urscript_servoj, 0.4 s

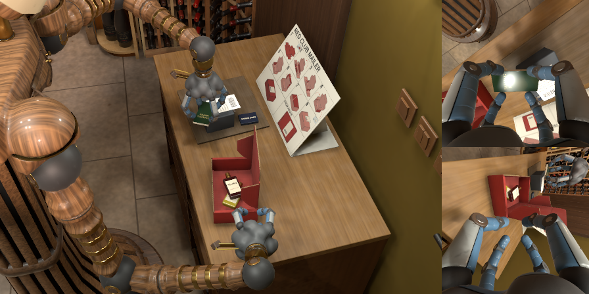R joints 58 9 -31 109 71 -111 -26, 570 -243 959, 21 84 -50, 77 17 61, 45, tips 0 -33 179, 33 0 178, 0 32 179, -33 0 179. L joints 64 72 -103 123 68 -89 -15, 540 259 940, 0 0 -100, -24 97 0, 74, tips 0 46 177, 47 1 178, -1 -47 177, -46 -1 177. Torso joints 412. Base. Camera 273 -1051 2329, 15 62 -77, 97 -25 0
servoj([1.0038, 0.1576, -0.5458, 1.9059, 1.2443, -1.9372, -0.4466]) # right
rq_move(196) # right
set_thumb([0.000, -0.033, 0.179]) # right
set_index([0.033, 0.000, 0.178]) # right
set_middle([0.000, 0.032, 0.179]) # right
set_ring([-0.033, 0.000, 0.179]) # right
servoj([1.1126, 1.2596, -1.7924, 2.1439, 1.1880, -1.5562, -0.2643]) # left
rq_move(159) # left
set_thumb([0.000, 0.046, 0.177]) # left
set_index([0.047, 0.001, 0.178]) # left
set_middle([-0.001, -0.047, 0.177]) # left
set_ring([-0.046, -0.001, 0.177]) # left
set_torso([0.412])
set_base([0.000, 0.000, 0.0000])

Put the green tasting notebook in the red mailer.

servoj([1.0041, 0.1570, -0.5455, 1.9051, 1.2445, -1.9371, -0.4479]) # right
set_thumb([0.000, -0.032, 0.179]) # right
set_index([0.032, 0.000, 0.179]) # right
set_ring([-0.032, 0.000, 0.179]) # right
servoj([0.9629, 1.1819, -1.7544, 2.1486, 1.1454, -1.6352, 0.1500]) # left
rq_move(163) # left
set_thumb([0.000, 0.045, 0.177]) # left
set_index([0.045, 0.000, 0.177]) # left
set_middle([0.000, -0.046, 0.177]) # left
set_ring([-0.045, 0.000, 0.177]) # left
set_base([0.000, 0.000, 0.0001])
